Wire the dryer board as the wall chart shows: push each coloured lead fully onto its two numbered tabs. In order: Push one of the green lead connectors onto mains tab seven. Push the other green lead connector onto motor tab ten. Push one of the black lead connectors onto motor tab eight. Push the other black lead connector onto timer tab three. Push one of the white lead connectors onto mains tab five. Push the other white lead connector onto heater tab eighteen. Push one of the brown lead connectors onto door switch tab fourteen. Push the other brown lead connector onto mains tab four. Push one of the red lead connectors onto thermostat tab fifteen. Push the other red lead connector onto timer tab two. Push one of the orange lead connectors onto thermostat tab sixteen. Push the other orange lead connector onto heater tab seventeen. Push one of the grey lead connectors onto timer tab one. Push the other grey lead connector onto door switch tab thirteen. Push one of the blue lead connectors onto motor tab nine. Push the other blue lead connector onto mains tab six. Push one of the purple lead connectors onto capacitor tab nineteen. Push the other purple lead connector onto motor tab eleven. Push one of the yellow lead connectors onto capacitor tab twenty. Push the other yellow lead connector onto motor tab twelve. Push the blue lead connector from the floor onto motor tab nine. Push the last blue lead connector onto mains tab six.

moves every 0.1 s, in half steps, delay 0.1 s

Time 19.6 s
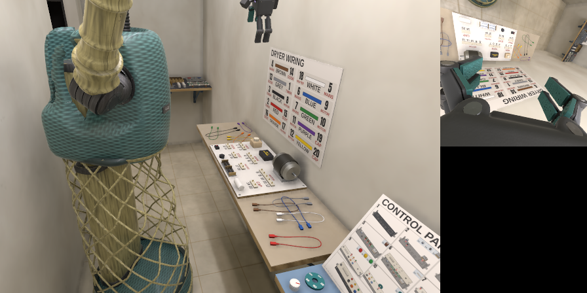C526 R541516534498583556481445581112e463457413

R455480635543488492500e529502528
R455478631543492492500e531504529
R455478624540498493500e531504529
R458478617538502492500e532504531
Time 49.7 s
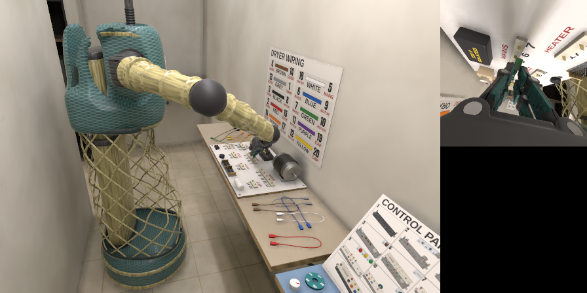C526 R556664574481571568404500474011e499560458

hold
hold
hold
hold
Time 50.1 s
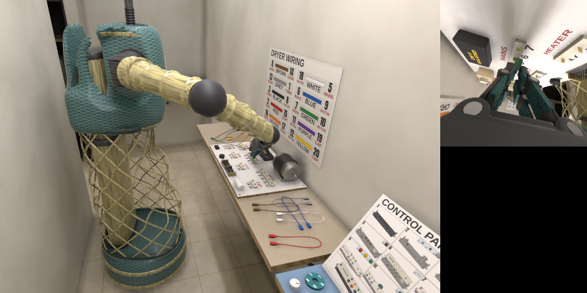C526 R556665574481571568404500474011e499561458

R501498503
R500498504
hold
hold
hold
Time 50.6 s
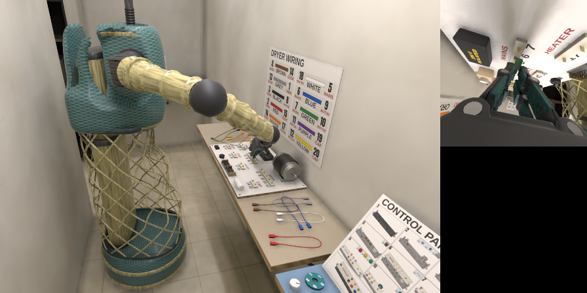C526 R556665575481571568404500474011e500560458

R503510503
R507520505
R507518503
R504508500
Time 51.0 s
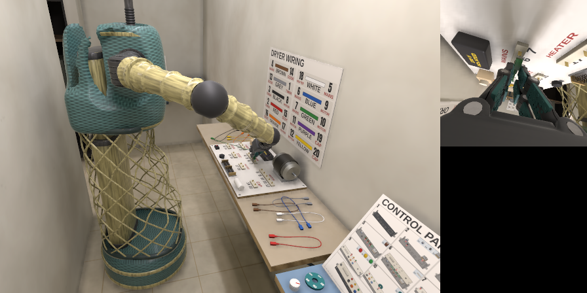C526 R557668575481571568404500474011e501562459

R500502496
R501502494
R501500492
R502500490
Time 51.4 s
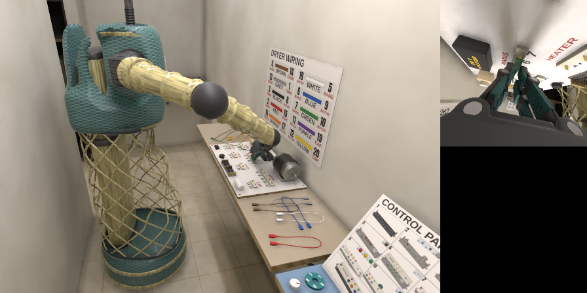C526 R557668575481571568404500474011e501563459

R504498486
R504498485
R504500485498500499507
R503502488
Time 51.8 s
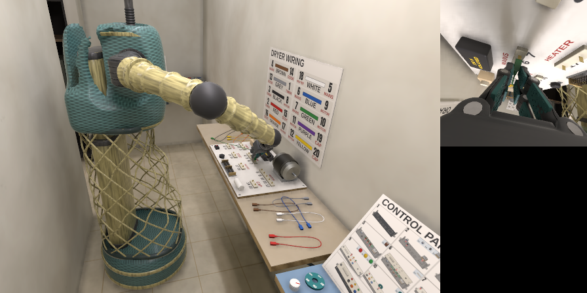C526 R558668573481570569404500474012e500563458

R504502486
R504504486
hold
hold
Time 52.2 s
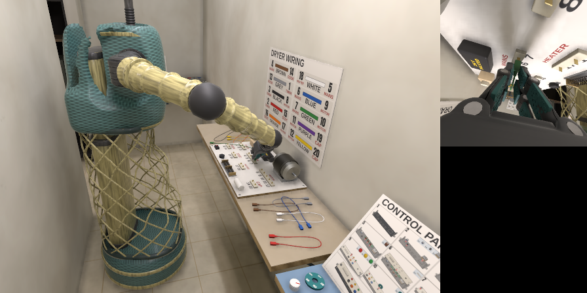C526 R558668571481570569404500473012e499563458

hold
hold
hold
R501502498498500499490
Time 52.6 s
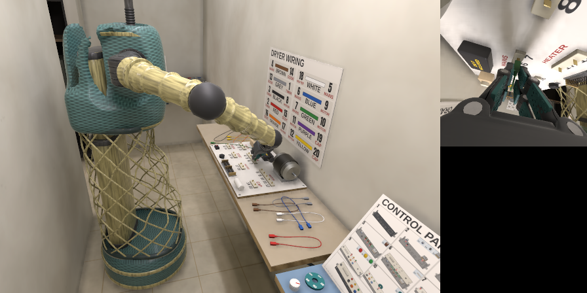C526 R558668571481570569404500474012e499563457

hold
hold
hold
hold
R501506498
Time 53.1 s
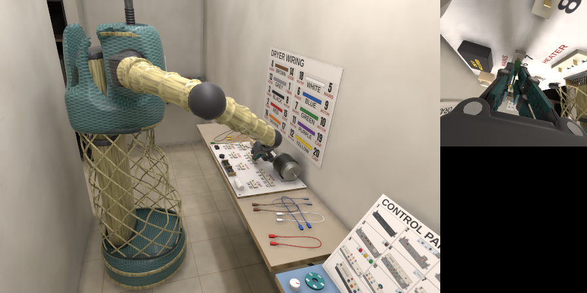C526 R558668571481571568404500474011e499563458

R501510498
R500514500
R500518500
R500520500
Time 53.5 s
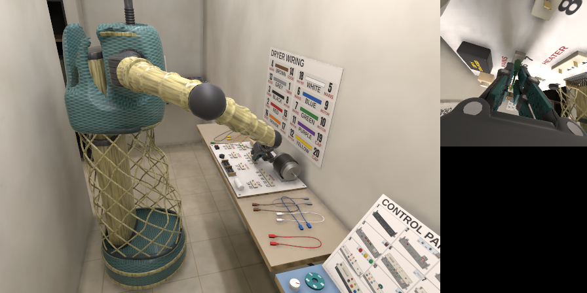C526 R558669571482571568404501474011e499563458

R499522502
R499520502
R498526504
R498530504
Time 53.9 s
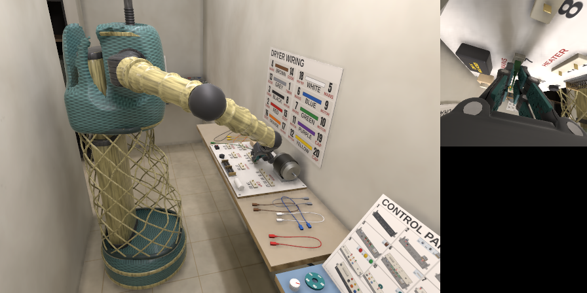C526 R558670571482571568404500474011e499564458

R502502501500500500500
hold
hold
hold
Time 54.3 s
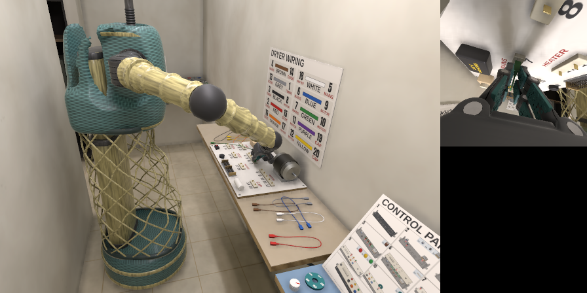C526 R558670571481570569404500474011e499564458

hold
hold
R500500500
R500498500
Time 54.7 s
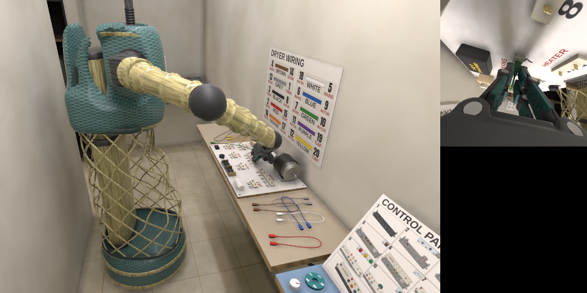C526 R558670571481570569404500474011e499564458

R500498500497500501500
hold
hold
R500498500500500500515
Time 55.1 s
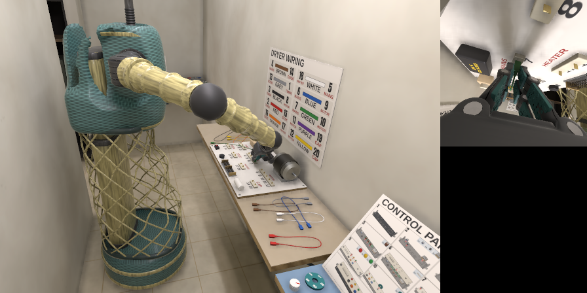C526 R558670571481571568404500474011e500564458

hold
hold
hold
R497498503
